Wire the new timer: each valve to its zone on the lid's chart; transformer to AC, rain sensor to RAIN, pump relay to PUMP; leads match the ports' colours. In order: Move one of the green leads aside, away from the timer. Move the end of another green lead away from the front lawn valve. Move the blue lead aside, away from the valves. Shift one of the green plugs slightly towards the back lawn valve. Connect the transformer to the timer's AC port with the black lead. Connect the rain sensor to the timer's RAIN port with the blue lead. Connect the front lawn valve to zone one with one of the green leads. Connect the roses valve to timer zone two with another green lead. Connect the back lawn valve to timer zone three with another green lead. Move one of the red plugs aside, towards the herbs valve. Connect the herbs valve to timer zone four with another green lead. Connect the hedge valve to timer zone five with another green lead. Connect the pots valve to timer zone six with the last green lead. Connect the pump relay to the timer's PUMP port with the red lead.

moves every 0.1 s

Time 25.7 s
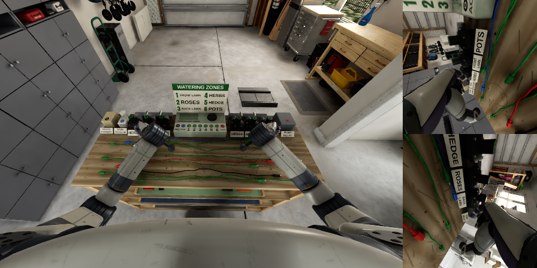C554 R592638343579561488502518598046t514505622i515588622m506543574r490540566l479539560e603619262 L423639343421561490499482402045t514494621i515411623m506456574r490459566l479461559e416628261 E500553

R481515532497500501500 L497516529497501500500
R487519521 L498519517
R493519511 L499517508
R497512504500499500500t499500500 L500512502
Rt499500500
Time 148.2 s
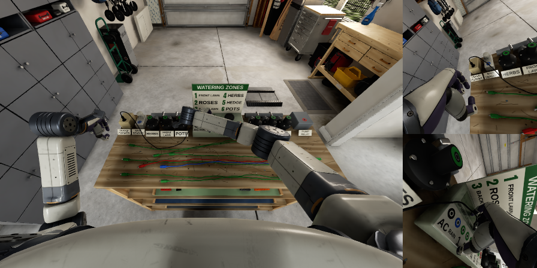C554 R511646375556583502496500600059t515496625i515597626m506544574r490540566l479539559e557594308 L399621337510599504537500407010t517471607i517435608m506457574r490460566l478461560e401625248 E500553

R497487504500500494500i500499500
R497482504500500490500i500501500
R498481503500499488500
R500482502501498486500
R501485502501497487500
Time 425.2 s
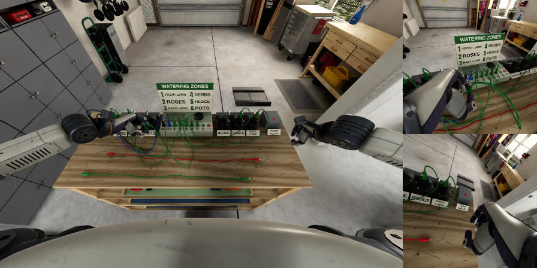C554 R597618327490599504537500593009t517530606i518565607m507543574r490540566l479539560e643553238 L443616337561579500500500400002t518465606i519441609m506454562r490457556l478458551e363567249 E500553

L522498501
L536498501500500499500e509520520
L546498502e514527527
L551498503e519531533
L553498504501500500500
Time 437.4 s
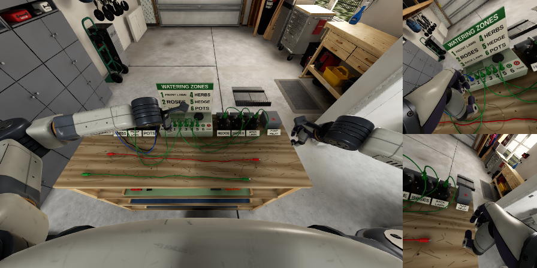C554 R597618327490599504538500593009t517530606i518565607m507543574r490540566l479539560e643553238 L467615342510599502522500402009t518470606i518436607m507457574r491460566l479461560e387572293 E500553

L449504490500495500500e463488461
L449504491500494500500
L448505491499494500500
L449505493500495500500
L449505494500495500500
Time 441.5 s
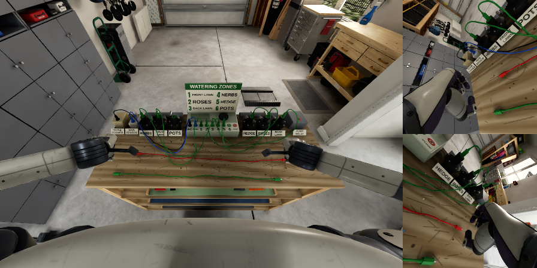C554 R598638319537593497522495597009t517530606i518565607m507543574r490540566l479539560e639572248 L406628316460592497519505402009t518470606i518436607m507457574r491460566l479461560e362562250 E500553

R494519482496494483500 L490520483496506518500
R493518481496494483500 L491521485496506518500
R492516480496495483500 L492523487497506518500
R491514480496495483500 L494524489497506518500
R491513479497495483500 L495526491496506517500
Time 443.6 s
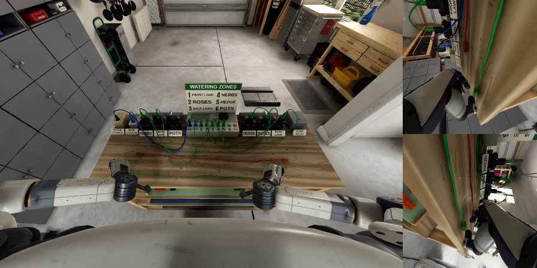C554 R591657300579561497504500600009t517530606i518565607m507543574r490540566l479539560e627599253 L399657306421561499501500400009t518470606i518436607m507457574r491460566l479461560e370582261 E500553

R500511499 L501511499
R500509500 L500508499
R500507500t500505500i500495500 L500507500t500495500i501505500
R500506500 L500506500
R500505500 L500505500i500505500
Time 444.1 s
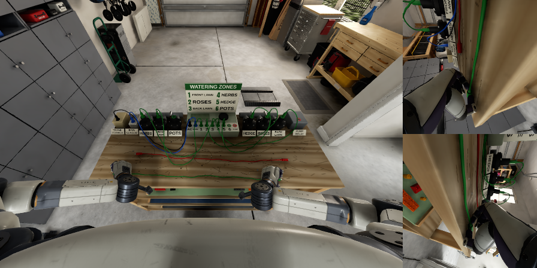C553 R591661300579561497504499600005t517532606i518563608m507543574r490540566l479539560e626600253 L399661307421562500501501400005t517468606i518438608m507457574r491460566l479461560e371584262 E500553

Ri501495500 Li501505500
hold
Rt501498500 Lt501502500i501505500
Rt501497500i501495500 Lt501503500i501503500
Rt501497500 Lt502490495i502511494m500500499r500499499l500500499
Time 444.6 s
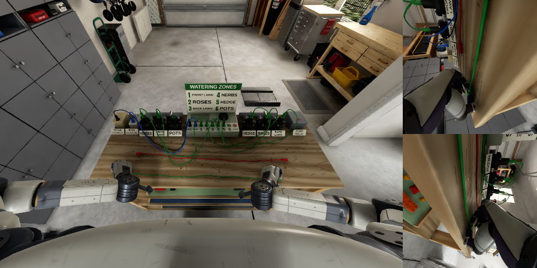C553 R591661300579562498504498600004t517533606i518561608m507543574r490540566l479539560e626600253 L399661307421562500501501400004t517467606i518440608m507457574r491460566l479461560e371584262 E500553

Ri501495500 Lt503478488i504520487m500500497r500500497l500500497
Rt501506498i501495497 Lt505471481i507526480
Rt502518491i503484490m500500497r500501498l500500498 Lm500500497r500500497
Rt504527483i506476482r500500497 L500505498t505472480i507527479m500500497r500500497l501499498
Rt505527481i506474480m500500497l501500497 Lm500500497l501499498
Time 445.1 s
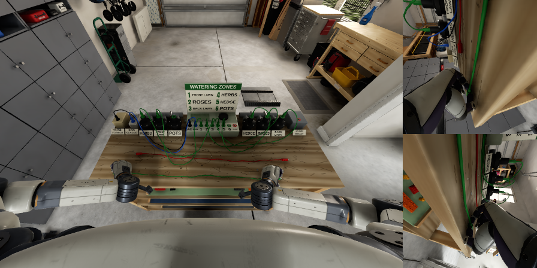C553 R591661301579562498504498600002t517535605i519560607m507543572r490540564l479539558e626600254 L399661307421562500501501400001t517464606i518440608m507456570r491460562l479460556e371584262 E500553

R498505498498499500500t504525484i504476483m500500497r500500498 Lm500500497r500500497l500499498
R499503498t502512494i503487494m500500499r500501500l501500500
R500501498t500499500i501500500m500500502r500500501l499500501 Li507528478m500500497r499500497l500500498
R499501498t500496500i500502499
R498501498t500498500i497500499m499500504r500500503l500500502 Lm500500497r500499498l500499498
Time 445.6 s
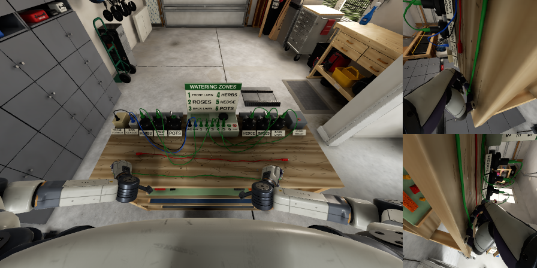C553 R591661300578562498504499600003t517534605i520561607m507543572r490540564l478539558e626600253 L399661307421562500501501400001t517464606i518439608m507456565r490460558l479460553e371584262 E500553

R499499500t502513494i501487494m500500501r500500501l501500500
Rt503523487i503478487m500500497r500501498l501501498
Rt503519490i503482490m500500497r500500497 Lm500499499r499499499l500499499
Rt502515492i501486492m500500497r500500497l501500497
Rt502514492m500500497r500500497l500500498
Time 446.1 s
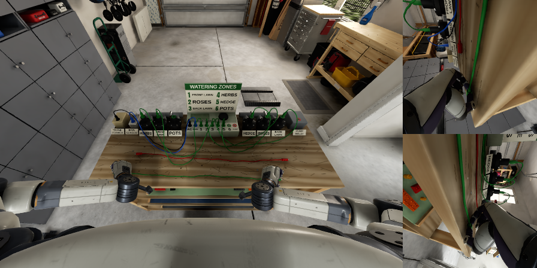C553 R591660300579562497503500600001t517535606i518560608m506543570r490540563l479540556e626600253 L399661307421562500501501400001t517464606i518439608m507456563r490459557l478458552e371584262 E500553

Rm500500497l500500498 Lm500499500r500498499
Rm500500497r500500497l500500498
hold
Rm500500497r500501497l500501498
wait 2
Rm500501498r499501499l500501499
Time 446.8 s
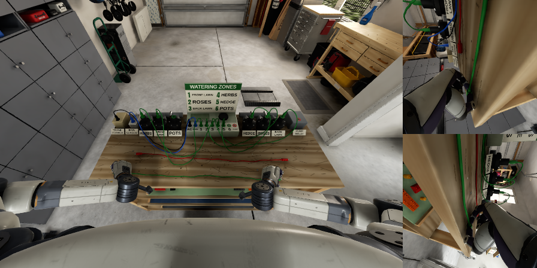C553 R591660300579562497503500600001t518536606i521560608m506544564r490542557l478541552e626600253 L399661307421562500501501400002t517464606i518439608m507455563r490457556l478458551e371584262 E500553

hold
R499501501
R498501501m500501499r500501499
Rt502514492
Rt503517490i501483489
Rt503520487i502480486
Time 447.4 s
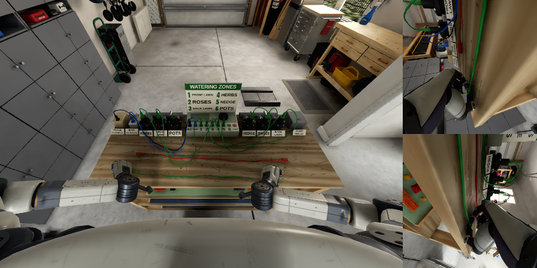C553 R591660300579562497503500600002t517536606i520560608m506545562r490542556l478542551e626600253 L399661307421562500501501400002t517464606i518439608m507455563r490457556l478458551e371584262 E500553

R499500501t504522486i503479485r500501499
R499493502t503518489i503483488m500500499l500501499 L500498500
R498482503t502514492i502486492 L501487501
R497470506501501503500 L503472505501499498500t505474479
R496463508502502507500m500500501 L504461507503498494500t503477483i506525482m500500499r500499499l500500499
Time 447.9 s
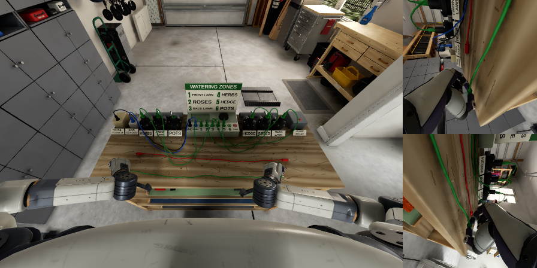C554 R590654300578563497504500600002t518536607i518560608m506545561r490543555l478543550e627598253 L400656307422563499501501400002t519464606i518440608m507455563r490457556l478458551e370582261 E500553

R496460511504503511500 L505458510504496489500t502481487i505522486m500499497r500499498l500499498e488474492
R497460514505504514500e512477503 L504459512506495485500t500485489i504518489e488472490
R498462518506505516500e513475502 L504462516507494484500t499488492i503514492m500500499l500500499
R498464521506506518500e512474501 L504463518507494483500m500501501r500500501l500501500
R498466523506505518500 L504465520506494483500
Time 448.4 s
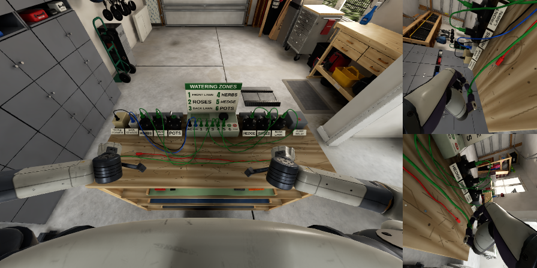C554 R588633310556583499513492599002t518536607i519560608m506545563r490543555l478543550e633587254 L403634315443582501513510401002t519465606i518441608m507455561r490456555l477458550e364569255 E500553

R499468525506505518500 L504467522507493482500
R496471527506505518500 L508470524507493483500
R492473529507505518500 L513472526507494483500
R487476531507505517500 L518475528507494483500t500487492m500500501l501500501
R485478532506505517500 L520478528507494482500
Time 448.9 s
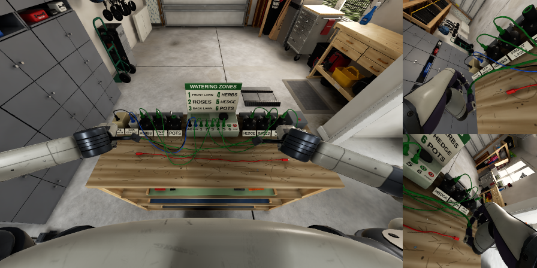C554 R582619324529596505525487596002t518536607i519560608m506545563r490543555l478543550e635579256 L411620328470595507528515405002t518465606i518441608m507455562r490456555l478458550e363563255 E500553

R482481532506505518500 L523481527507494482500
R480483532506505518500 L525483527507494483500
R477487531506505518500 L527486527507494483500
R476489531507505517500 L529488527507494483500
R475492531507505517500e486513518 L529490527507494483500
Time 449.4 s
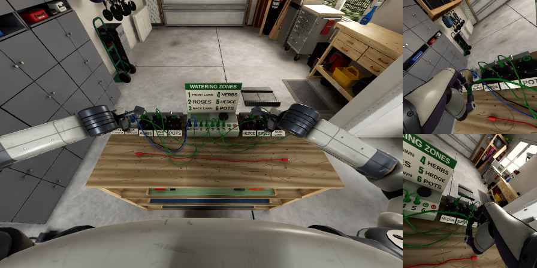C554 R570612341499599515538487592002t518536607i519560608m506545563r490543555l478543550e630585265 L425612342499599517543516411002t517465606i518441608m507455562r490456555l478458550e367566264 E500553

R474493531507505518500 L530492526507493482500
R472497530506505518500 L531494526508493482500e512508522
R471500529506505518500t501516490i503484490r500500501l500499501 L532497525507494483500
R470504528506505518500t501514491i503486491l500499500 L532498526507494483500
R471508528507505518500t501516490i503484490 L532501525507494483500
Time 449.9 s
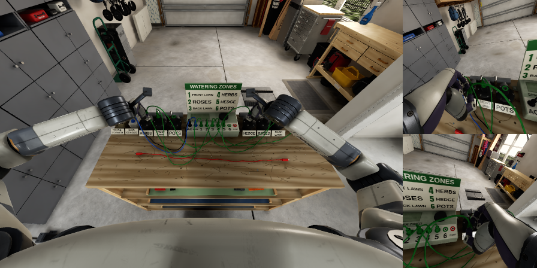C554 R554611357470592526549492587002t518535606i518560608m506545563r490543556l478542551e621594273 L443610357526592530557510419002t517465606i518441608m507455562r490456555l478458550e373571275 E500553

R473514526507505517500t502519487i504481487 L532503525508494483500
R474519525507505517500t503522485i505479485l501500500 L532506525507494483500
R478528523506504515500t503525482i505477482 L532510527506494485500e521519520
R481536522504503512500t504527479i506475479 L532516530505495488500
R487540518502502507500t504528478i506473478e484518496 L527522530504497492500t501486492i503514491
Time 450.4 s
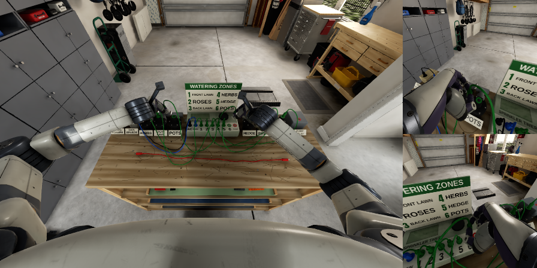C554 R543622369451579536556497583002t517536606i518560608m506545563r490543556l478542550e610607274 L458613370544580542566503425002t517465606i518441608m507455562r490456555l478458550e384581286 E500553

R492539513e488513496 L520526526t502483490i504517489
R497533508501501500500e492510496 L511526518t502480487i504520486
R499526504i506473477 L505523511t503477485i505522484
R500515502t504526480i506474479r499500499 L501515505t504476483i506523482
R500507500t503522484i505477483m500500498r499501498l500501499 L499507502t504479486i504521485m500500499
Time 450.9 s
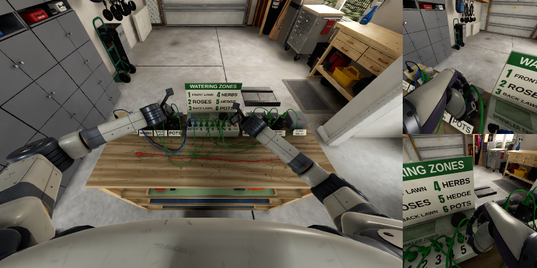C554 R540637373449578538558498582001t518536607i519560608m506545563r490543556l478542550e605612272 L464625378546578543567502426002t516465606i519441608m507455562r490456555l478458550e392588290 E500553

R500501500t502518488i504481487m500501498 Lt503483490i503518489r499500499l500500499
Rt501514491i503485490 Lt503485492i503515491
Ri503486491 Ll501500500
Rm500499501l500500501 Lm500500501l500500501
Rt501514492r500499501l500499501
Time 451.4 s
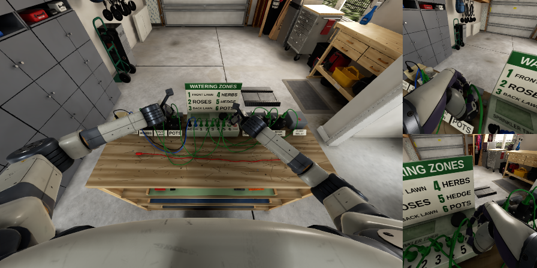C554 R540637373450578538558498582002t517536606i518560608m506546561r489544555l478543550e605612272 L464625379546578544567502426002t517465606i518441608m507455561r489456555l478458550e392588290 E500553

R501499500 Li503515491r500500501
hold
hold
hold
hold
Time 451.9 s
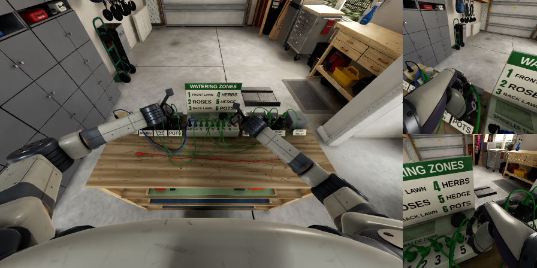C554 R541637373450578538558498582002t517536607i518560608m506545562r490543556l477542550e605612272 L464625378546578544567502426002t517465606i520441609m507455562r489456556l477458551e392588290 E500553

R500507498498500500500 L501506499
R500513496497500500500 L502512499499500500500
R500514497 L502513499
R500509500 L500508501
R500506501 L499505501
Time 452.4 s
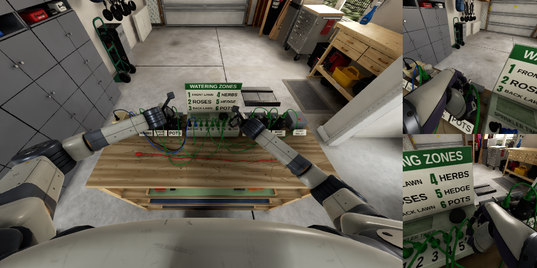C554 R541641372449578536558500582002t517536607i518560608m506545562r490543556l477542550e605613271 L464629378546578543567502426002t517465606i520441609m507455562r489456556l477458551e392590289 E500553

R500504501 L499504501
R501504501 L499504501
R501504501 L499504501
R500505501t501515491i503484490m500500501 L500505501t502484491i502517490
R500506501t502518489i504482488 L500506501t503481488i503519487
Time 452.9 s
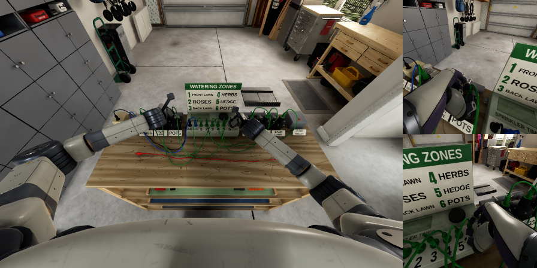C553 R541643373449578536558499582002t517536606i519560608m506545562r490543556l477542550e604614272 L464631379546578543567502426002t517465606i519441609m507455562r489456556l477458551e393590290 E500553

R500506501t502521486i504479485 L500506501t503478486i504522485
Rt503524484i505477483 Lt504475483i506524482
Rt503526481i506475480 L500503501t504473480i507526479
Rt504528478i506473477 Lt504470477i507528476
Ll501500500
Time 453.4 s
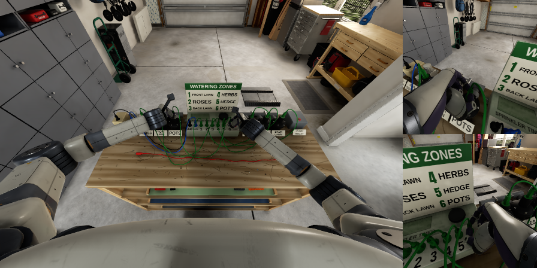C553 R541643373449578536558499582002t518536606i518560608m506545563r490543556l477542550e604614272 L464631379546578543567502426002t518465606i518441609m507455562r489456556l477458551e393591290 E500553

L500504501
R500507501 L500506501
R500509500 L500508501
R500511500 L500509501
R500511501 L500510501
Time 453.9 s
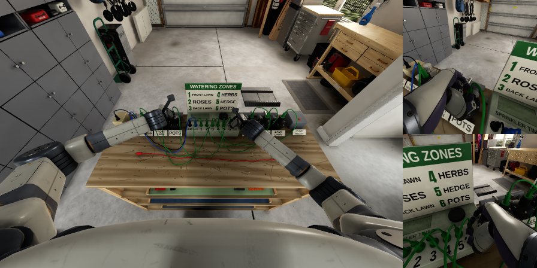C553 R541644373449578537558499582001t518537606i519561608m506545563r490543556l477542550e604614272 L464632379546577544567502426001t518464606i518440609m507455562r489456556l478458551e393591290 E500553

R500511501 L500510502
Rt502519488i504480487 Lt504472478i506528477m500500501r500501500
R500508501t500505498i501494498 L500505502t502480487i504521485m500501504r500501502l501502502e499497501
R500507501t500498500i500501500 L500503502t501495496i501506495m500502507r500502506l501503507
R499504502t500496501i500504501 Lt500504500i499497499m500501507l501502508
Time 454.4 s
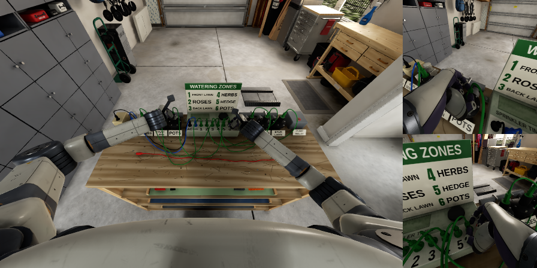C553 R541645373450578536558500582001t518536606i519560607m506545563r490543556l477542550e604614271 L464633379546578543567502426001t518465606i519440608m507457568r490458560l478461555e392591290 E500553

R499501502498500498500t500496500 L500502502498500501500t500505501i499496499m499500506
R499497502495500492500 L500499501493500507500t500506501i499495500m499500505r500500502l500500503
R499495501491500487500t500498500i500500499m500499502r500499501l500499501 L501495501489500512500i500498500m500500502r500500502
R499494501489500484500i500499500m500499505r500500503l500500503e491487527 L502492502487500514500t500501500m500500502r500500502
R499493502488500484500t500498501m500498507r500499504l501499503 L501492502486500515500t500499500r500500503
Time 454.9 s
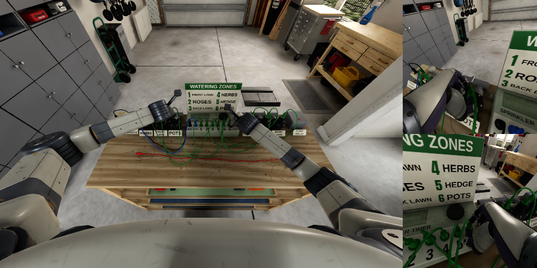C554 R541644373465590525558499582006t518532606i518563608m506544566r490542558l477541552e601611278 L464631378532590530567501425009t518470606i518436607m506457573r490459564l478461559e397587295 E500553

R499492502488500484500i499500500m500499507r500498507l501498506 L501492502485500515500
R498492501488500484500t500499500m500500506l501499503 L501491501485500515500r500501501
R499492501488499484500r500500503 L502490502486500515500r500501501
R499492502490499486500r500500502l501500502 L501491502488500513500
R499495501494500492500m500500502r500500502 L501495501493500508500
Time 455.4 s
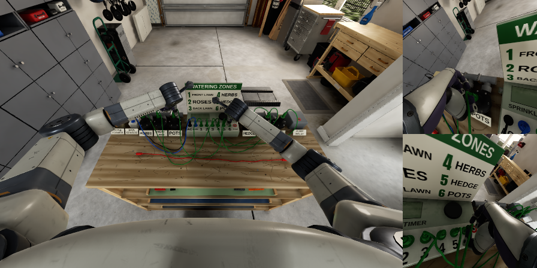C554 R542641372488599508557500582007t518531606i518563608m506544573r490541564l478540556e593605291 L464628378510599509566500425008t518469606i518436608m506457574r490460566l478461559e408580305 E500553

hold
Rr500500501l500500502
hold
R500500501500500499500
L501501501
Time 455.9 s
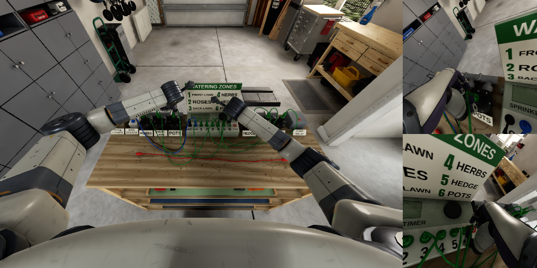C554 R542640373491599506557500582007t518531606i518563608m506543574r490541566l478539559e592605292 L464627378508599507567500425008t518469606i518436608m506457574r490460566l478461559e409579306 E500553

R499500501t500505500i501495500 Lt500495500i500505500
hold
Ri501495500
Ri500497500 Li501504500
Rt500501500 L500501500
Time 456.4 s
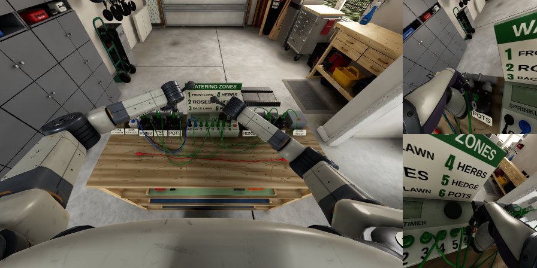C554 R541640373492599506557500582000t518536606i519558608m506543574r490541566l478539559e591605292 L464627378508599507567500425001t518464606i518441608m506457574r490460566l478461559e410579307 E500553

R500500501t500501500 Lt500499500i500502500
Rt500500499i500497499 Lt500501499i500501499
Rt501506496i502492496m500500497r500500498l501500498 Lt501496497i501506497m500500499r500500498l501500499
Rt501511493i502488493r500500497 Lt500501500i500501500m500500501r501500500l501500500
R502501499t501508496i502491496m500500497l501500497 L498500499t500495498i500505498m500500499r500500498l501500499
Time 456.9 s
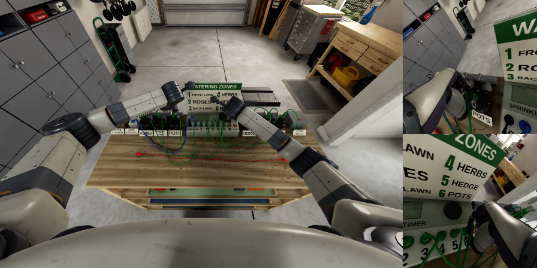C554 R541640373492599506557500582000t518537605i521555607m506543572r490541564l479539558e591605292 L464628378508599507567500425000t518463605i519446607m506457573r490460565l479461559e410579306 E500553

R503502498t500507497i499493496m500500497r500500497 L498502498t500492497i501507497m500500497r500500497l500500497
R502505498t500505498i496495498m500500497r500500497l501500498 L498505498t500499501i500498501m500500501r500500501l500500501
R500510499t501504499i498495498m500500497l500500498 L500509499t500500501i500497501m500500502r500500502e499499500
R500514500t501503499i500496498m500500497r500500497l500500498 L500513500i499497501l500500502e501502500
R500517500t501502500i501497499m500500497l500500498 L500514501t499500501
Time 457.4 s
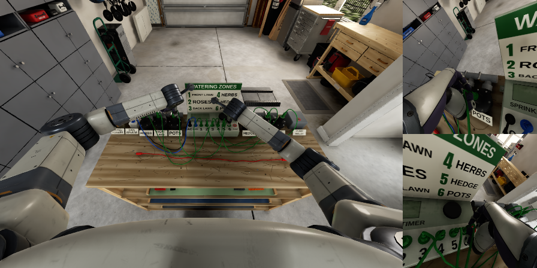C553 R542641373491599507558499582000t517537605i519555607m507543567r490540560l479540554e592605292 L463630378508599508567501425000t518462605i519443607m506457574r490460566l479461560e409580307 E500553

R500519499t500502500m500501498r500501498l500501498 L500515501
R500521499t501503500i501496499l500501499 L500516501
Rt501505499i501494498r500502499 L499516502t499501503i499500502
R499517501498500499500t501508498i501492497m500500499r500501499l500501499 L499516502498499500500
Rt501510497i501490496m500500498r500501498 Lt499502504
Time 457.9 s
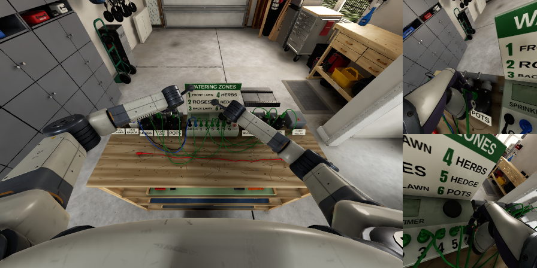C553 R542643374492599508558498582000t518537604i519555606m507544565r490542558l478541552e592606293 L464631379508599509567501426000t518462605i519442607m506457574r490460566l478461559e409581308 E500553

Rt501511496i501489495l500501499 Li499501503
R499515501m500501498r500501499 L499515502t499502504
R499510501l500500499 L499510502t499502505
R498505502i498489495 L499505502t499503505i499501503
R498499502 L499500502
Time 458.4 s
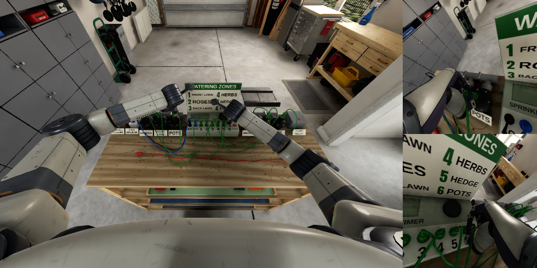C553 R542642373492599507558499582000t518537605i523554607m507545563r490543556l478541551e592606292 L463630378508599508567500426000t517462607i518444609m506457574r490460566l478461559e409580307 E500553

R498496501i497490496 L499497501t500512505i499491502
R499495501t501506497i497495497m500499503r500499502l501500501e502495503 L499497501t500514504i498489501
R500495499t501497500i496505499m500498507r500497504l501499503 L498497499t500513502i499493498
R505494496t501492502i495511500m500500508r500498506l500499505 L494495495t500501497i500499498
R511491492t500491502i497511500m500500506l500499504 L490492490t500496496
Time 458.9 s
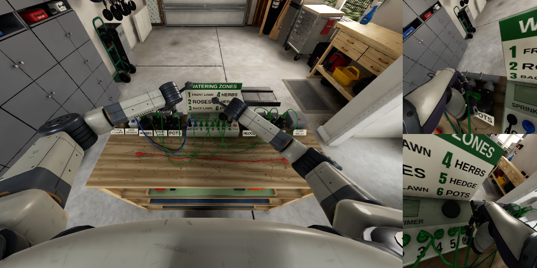C554 R543640372492599506557500582001t518534606i519558607m507544569r490540560l478540554e593604291 L462628377508599507567500426015t517475610i517435609m506457574r490460566l478461559e408579305 E500553

R515488489t500495501m500500505r500500503 L488488488t500495496i500501499
R515483490i499502500r500500502l500500502 L487483488e483489494
R511479492t500500499r500500502 L490478490
R510476491r500500502l500500502 L491477490500501500500
R513478481500499500500r500500502 L491482483500502500500
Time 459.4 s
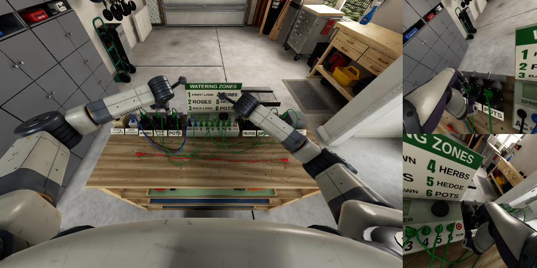C554 R550630366492599506557499582010t518529606i517565608m507544574r490540565l478540558e600602289 L456618371508599507567500425010t517471606i518435608m506457574r490460566l478461559e400575302 E500553

R520481472500498500500 L489487474500504500500
R529485467500496500500l501499502e537489474 L485492467499506500500
R537488467499495500500l501499501 L480495464499508500500
R542492470499494500500 L475500466500509500500
R545495474499494500500 L472504468500509500500
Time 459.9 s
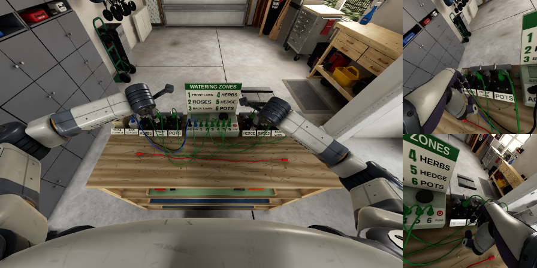C554 R567623350492599506551499586010t518529606i517565608m507544574r490540566l479539559e618596275 L446615354509599506557500418010t517471606i518435608m506457574r490460566l478461559e386573291 E500553

R546497477500494500500 L469507471500509500500
R547498480500494500500 L468510474499509500500
R550500481500494500500 L467512477499509500500
R549501484500495500500 L468513479500508500500e474486458
R545503486500495500500 L471513482500508500500
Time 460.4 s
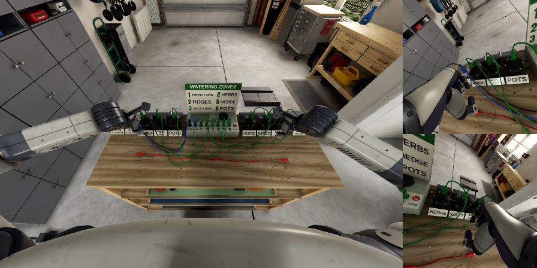C554 R589623341491600505542499591010t518529606i517565608m507544574r490540566l479539559e637579252 L432620343509599505545500411010t517471606i518435608m506457574r490460566l478461559e370569270 E500553

R540503489500496500500 L474511486500507500500
R533503492500497500500 L478510490500505500500
R524502494500498500500 L484508492500503500500
R513502497 L492505496
hold
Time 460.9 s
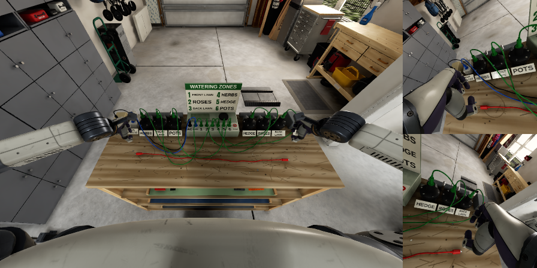C553 R604624337491600504538499593010t518529606i517565608m507544574r490540566l479539559e642562242 L422624337510599504537500407010t517471606i518435608m506457574r490460566l478461559e364564258 E500553

hold
hold
hold
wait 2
R500501500
hold
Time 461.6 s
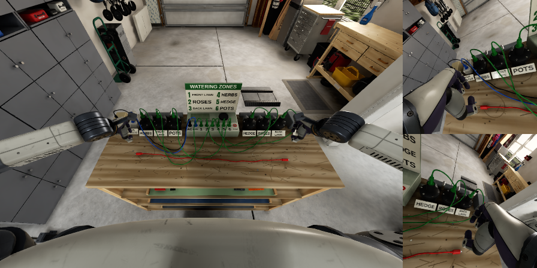C554 R604624337491600504538499593010t518529606i517565608m507544574r490540566l479539559e642562241 L422624337510599504537500407010t517471606i518435608m506457574r490460566l478461559e364565258 E500553

hold
hold
R501505493498497493500 L499506498498502507500
R502509487497495486500 L499512495497505514500
R503512485496494482500 L499516494496506518500
R504512487496494482500 L500516495496506518500
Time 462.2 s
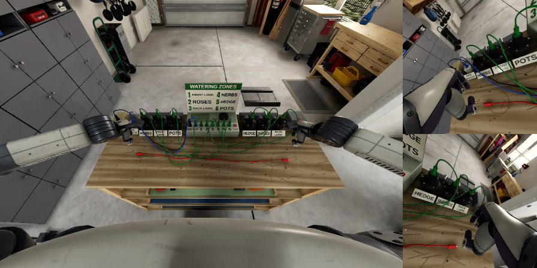C554 R605627334503600502533497594010t518529606i517565608m507544574r490540566l479539559e642564242 L421628336497600501533502406010t517471606i518435608m506457574r490460566l478461559e366567262 E500553

R503514488496494482500 L500516497496506518500
R502515489496494481500 L500516497496506519500
R502516491496493481500 L500516497496506519500
R501516492496493481500 L501516498496506519500
R501517492496494481500e494521508 L500516499497506519500e514511520
